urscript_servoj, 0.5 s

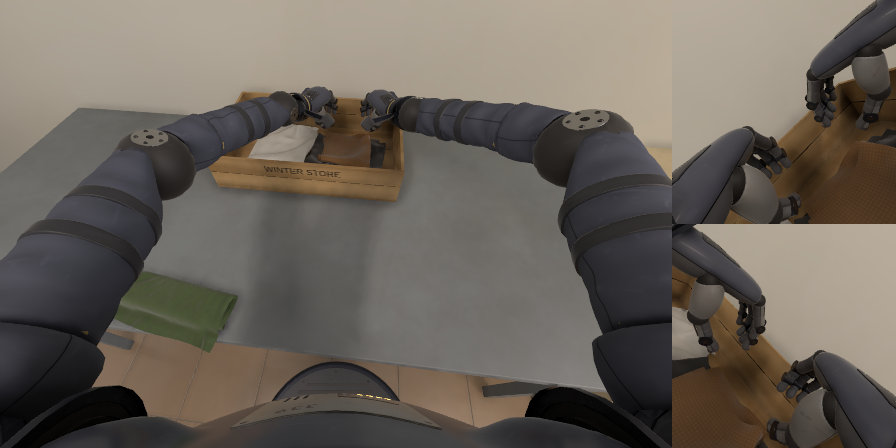R joints 88 18 -117 52 33 -10 78, 811 -93 95, 44 17 -88, 82 32 47, 32, tips 14 23 124, 21 70 125, 4 70 125, -13 71 122, -28 73 110. L joints 82 7 -105 36 93 -9 5, 824 22 96, 42 -22 -88, -78 41 -47, 31, tips 15 -24 124, 21 -70 125, 4 -70 125, -13 -71 122, -28 -73 109. Torso joints 652. Base. Head 0 55. Camera 123 0 552, 57 0 -82, 0 -100 0
servoj([1.5409, 0.3061, -2.0472, 0.9092, 0.5697, -0.1738, 1.3641]) # right
rq_move(169) # right
set_thumb([0.014, 0.023, 0.124]) # right
set_index([0.021, 0.070, 0.125]) # right
set_middle([0.004, 0.070, 0.125]) # right
set_ring([-0.013, 0.071, 0.122]) # right
set_little([-0.028, 0.073, 0.110]) # right
servoj([1.4295, 0.1267, -1.8313, 0.6290, 1.6230, -0.1569, 0.0948]) # left
rq_move(171) # left
set_thumb([0.015, -0.024, 0.124]) # left
set_index([0.021, -0.070, 0.125]) # left
set_middle([0.004, -0.070, 0.125]) # left
set_ring([-0.013, -0.071, 0.122]) # left
set_little([-0.028, -0.073, 0.109]) # left
set_torso([0.652])
set_base([0.000, 0.000, 0.0000])
set_head([0.0012, 0.9603])

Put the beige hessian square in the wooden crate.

servoj([1.6600, 0.3594, -2.1021, 1.0888, 0.5757, -0.2758, 1.4439]) # right
rq_move(158) # right
set_thumb([0.015, 0.021, 0.124]) # right
set_index([0.021, 0.073, 0.125]) # right
set_middle([0.004, 0.073, 0.125]) # right
set_ring([-0.013, 0.073, 0.122]) # right
set_little([-0.028, 0.076, 0.110]) # right
servoj([1.5335, 0.2335, -1.8749, 0.8628, 1.1911, -0.2281, 0.6038]) # left
rq_move(157) # left
set_thumb([0.015, -0.021, 0.124]) # left
set_index([0.021, -0.073, 0.125]) # left
set_middle([0.004, -0.073, 0.125]) # left
set_ring([-0.013, -0.073, 0.122]) # left
set_little([-0.028, -0.075, 0.109]) # left
set_torso([0.650])
set_base([0.000, 0.000, -0.0001])
set_head([0.0012, 0.9618])
